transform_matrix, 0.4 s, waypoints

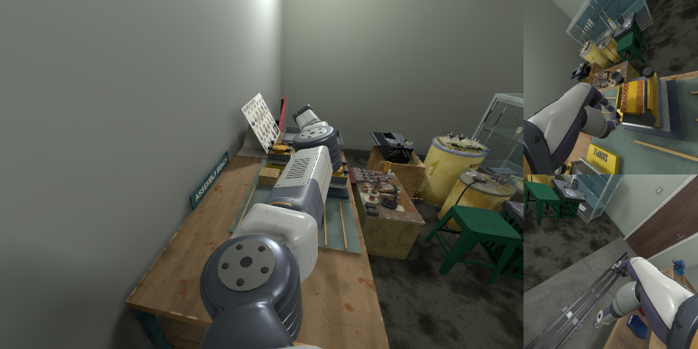R 624 1 274, 0 0 -100, 100 0 0, 96, tips 15 -12 123, 21 106 124, 4 106 125, -13 107 122, -28 104 102. L 413 867 132, 1 12 -99, -97 -25 -4, 5, tips 17 -33 124, 16 -62 125, 7 -44 64, -10 -41 57, -22 -41 51. Base. Head 83 31. Camera 61 90 553, 10 85 -52, 99 -12 0
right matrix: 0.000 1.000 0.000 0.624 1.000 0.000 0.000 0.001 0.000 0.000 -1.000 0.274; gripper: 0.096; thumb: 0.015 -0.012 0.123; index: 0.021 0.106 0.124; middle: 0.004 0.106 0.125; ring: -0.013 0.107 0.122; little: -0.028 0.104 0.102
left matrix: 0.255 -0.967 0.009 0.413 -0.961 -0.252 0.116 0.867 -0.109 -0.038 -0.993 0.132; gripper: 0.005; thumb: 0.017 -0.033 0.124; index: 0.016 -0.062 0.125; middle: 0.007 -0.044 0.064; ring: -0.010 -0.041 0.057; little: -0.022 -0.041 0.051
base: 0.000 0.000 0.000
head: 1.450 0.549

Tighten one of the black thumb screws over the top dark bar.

right matrix: 0.000 1.000 -0.001 0.624 1.000 0.000 0.000 0.001 0.000 -0.001 -1.000 0.274
left matrix: 0.263 -0.965 0.009 0.414 -0.960 -0.260 0.106 0.866 -0.100 -0.037 -0.994 0.133; gripper: 0.008; thumb: 0.016 -0.030 0.124; index: 0.015 -0.065 0.125; little: -0.021 -0.042 0.052
